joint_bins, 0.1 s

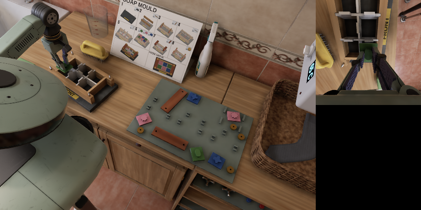R joints -111 109 70 105 67 104 91, 485 359 121, 0 1 -100, -100 2 0, 20. Torso joints 602. Base. Camera 71 -371 911, 50 27 -82, 56 -82 7

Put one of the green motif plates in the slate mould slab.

128 127 129 129 129 127 128 0 128 128 128 128
